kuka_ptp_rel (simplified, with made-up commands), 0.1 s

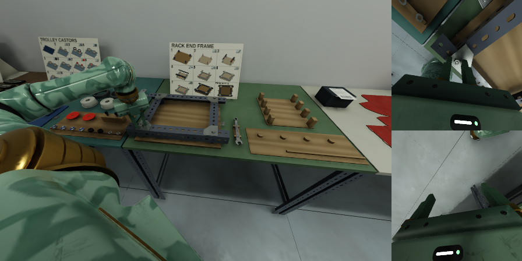R joints 41 122 -22 122 149 -99 47, 341 -457 208, 0 -1 -100, 0 100 -1, 110. L joints 124 109 -106 125 126 -118 -52, 320 494 76, 1 0 -100, 95 -32 0, 23. Torso joints 216. Base. Head 42 46. Camera 181 54 445, 51 47 -72, 67 -74 0

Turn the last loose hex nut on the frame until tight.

R: PTP_REL {A1 -0.05, A2 -0.02, A3 0.04, A4 -0.03, A5 0.00, A6 -0.01, A7 0.01}
L: PTP_REL {A1 -2.30, A2 -0.32, A3 1.48, A4 -0.10, A5 -0.65, A6 1.50, A7 11.37}
